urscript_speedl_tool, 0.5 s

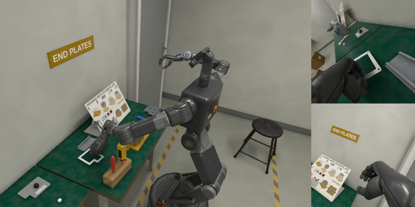R 105 718 1708, -60 78 -21, -80 -57 18, 21, tips 15 29 125, 21 65 125, 4 65 125, -13 65 121, -28 67 109. L -328 1111 1066, -12 99 7, 53 0 85, 2, tips 18 -34 106, 18 -57 108, 6 -44 68, -10 -41 60, -22 -40 55. Base. Camera 1138, 4 54 84, 100 -7 0

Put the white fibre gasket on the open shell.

speedl(in_tool([0.000, 0.000, 0.000, 0.00, 0.00, 0.00]), a=5) # right
rq_move(199) # right
set_thumb([0.000, 0.000, 0.000]) # right
set_index([0.000, 0.000, 0.000]) # right
set_middle([0.000, 0.000, 0.000]) # right
set_ring([0.000, 0.000, 0.000]) # right
set_little([0.000, 0.000, 0.000]) # right
speedl(in_tool([0.031, 0.027, -0.049, -0.03, 0.00, 0.20]), a=5) # left
rq_move(255) # left
set_thumb([0.000, 0.000, 0.000]) # left
set_index([0.000, 0.000, 0.000]) # left
set_middle([0.000, 0.000, 0.000]) # left
set_ring([0.000, 0.000, 0.000]) # left
set_little([0.000, 0.000, 0.000]) # left
set_base([0.000, 0.000, 0.000])
